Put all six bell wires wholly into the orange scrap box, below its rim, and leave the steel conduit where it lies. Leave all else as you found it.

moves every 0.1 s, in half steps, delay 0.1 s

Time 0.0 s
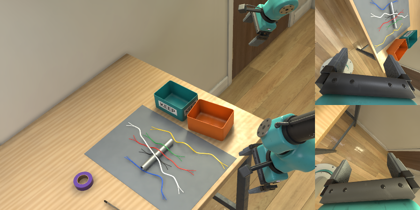C544 R560723563453582531492461592094 L535731413448580531489458590094

hold
R482498478498502500500 L486500476500494500500
R454498444494504500500 L466502440500484502500
R434498420492504500500 L452502416502476502500
R430498416492506500500 L450500412502476502500
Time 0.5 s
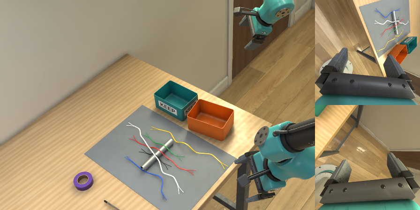C544 R554722555453583530494463593094 L530731404445579527482457589094

R430496416492506502500 L450502410500476502500
R432496418492508502500 L450502412500476504500
R432496418494508502500 L450500412500476504500
R430496416496510502500 L450500410498478504500
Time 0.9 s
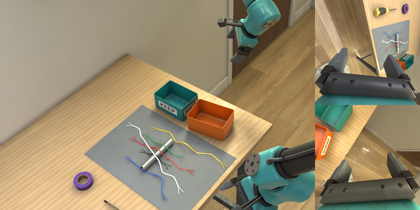C544 R539722537454585528499469595094 L520731385440578517467456584094

R430496418498510504500 L450500410498478504500
R430496418498512504500 L450500412498480506500
R432496420498514506500 L464500436498486504500
R432496418498514508500 L484500472
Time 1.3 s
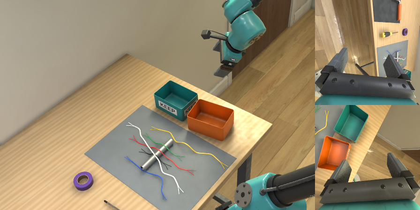C544 R524721519455584530508471595094 L509732366435576507456456578094

R430496418498516508500 L496498494500498502500
R430496418498516510500
R430496420498518512500
R432496420498520512500
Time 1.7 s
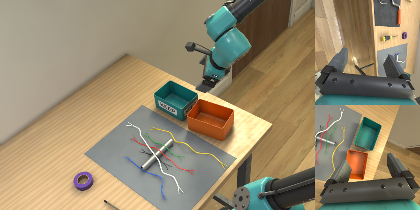C544 R509720501453582534522474594094 L508731364435575506455455577094

R430496418498520514500
R432494420498520516500
R430496420498522518500
R430496420496524518500
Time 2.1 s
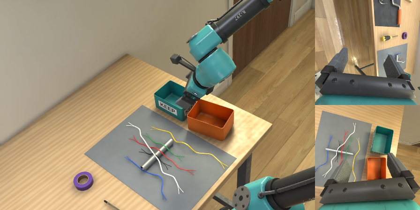C544 R494719483451577540539479589094 L508731364435575506455455577094

R432494420496524520500
R432494420496524524500
R432496420494524526500
R432496422492526526500
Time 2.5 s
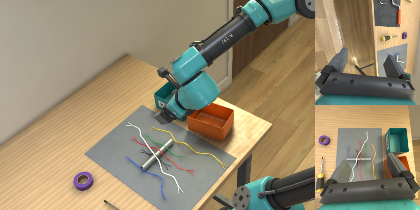C544 R479717465447571547558490581094 L508731364435575506455455577094

R452496444494520520500
R478498474
hold
hold
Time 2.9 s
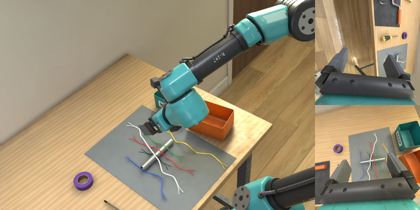C544 R471717455445567550568500574094 L508731364435575506455455577094

R498506502498500500485
R492534510496508496500
R484566520492518494473
R480582524490522492500
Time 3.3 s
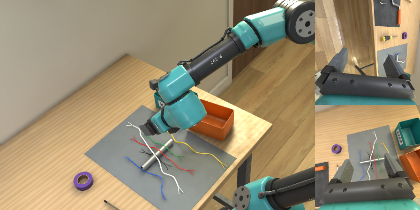C544 R470722457448569551570500571077 L508731364435575506455455577094

R480580522488522492476
R480580522490522492500
R480580522490522492479
R480582522490522492500
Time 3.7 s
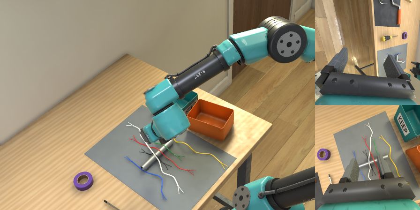C544 R465739462462576553582501558044 L508731364435575506455455577094

R480574520490522492500
R488548512
R496514504498504500500
hold
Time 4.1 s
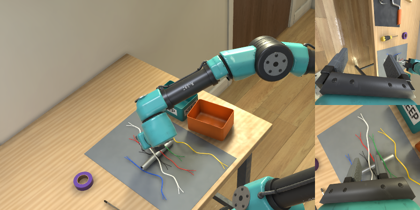C544 R462752465472580552588500548034 L508731364435575506455455577094

hold
R494526508500498500486
R490552516500498500482
R490556516
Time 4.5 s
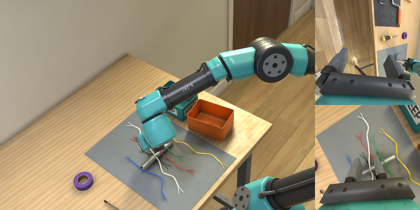C544 R461756466472580552588500548026 L508731364435575506455455577094

R494540508
R498530504
R500522502
R500512500
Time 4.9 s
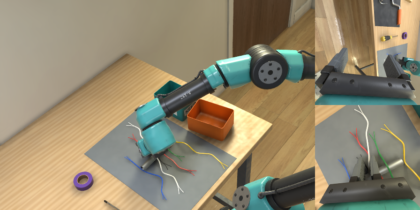C544 R460764468472580552588500548016 L508731364435575506455455577094

hold
hold
R500500500500500500484
hold
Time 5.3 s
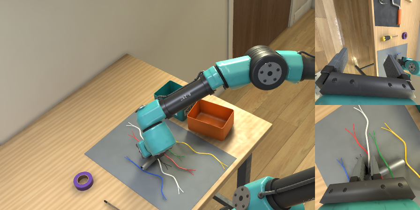C544 R460765468471580552588500548016 L508731364435575506455455577094

hold
hold
hold
hold
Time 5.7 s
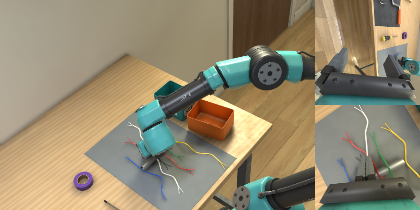C544 R460765468471580552588500548000 L508731364435575506455455577094

hold
hold
hold
R500478500
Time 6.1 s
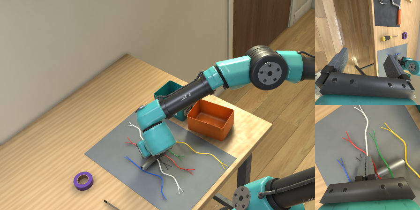C544 R460765468471580552588500548000 L508731364435575506455455577094

R500456500
R502440500
R506438502
R508424506
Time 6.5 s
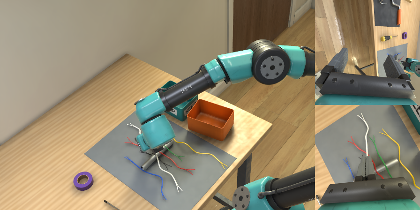C544 R460755468471580552588500548000 L508731364435575506455455577094

R512420506
R512414506498498500500
R514416506
R518418510500498498500
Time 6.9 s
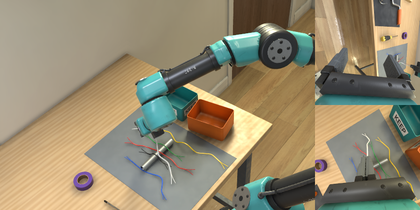C544 R463738469471581551587501549000 L508731364435575506455455577094

R524420512
R530422516500498500500
R538424516
R542428518500498500500
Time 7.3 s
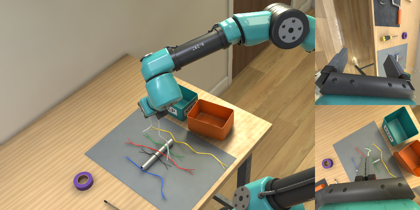C544 R469720472470581551587500550000 L508731364435575506455455577094

R540434518
R526460514
R508488504
hold
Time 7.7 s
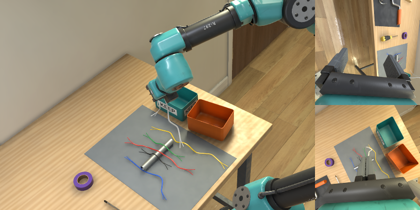C544 R476709476470581551586500551000 L508731364435575506455455577094

hold
hold
hold
hold
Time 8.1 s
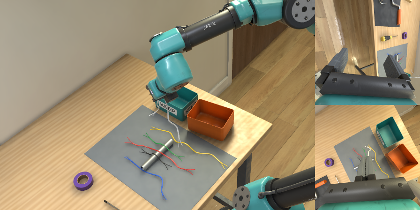C544 R476709476470581551586500551000 L508731364435575506455455577094

hold
hold
R526500534496488498500
R550500566494476498500
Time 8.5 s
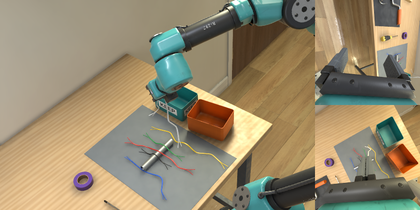C544 R476710476470581550586500552000 L508732364435575506455455577094

R562498582492472500500
R562502576492472498500 L500500498
R562498580492474498500
R562502576494474498500
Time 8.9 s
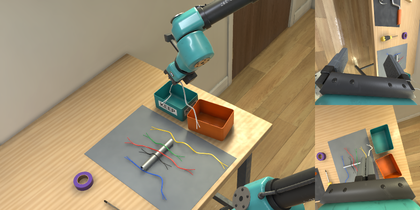C544 R489710493461584539573502568000 L508731364435575506455455577094

R560520558494476498500
R556540532494482498500
R546556504496490500500
R538558480500496500500
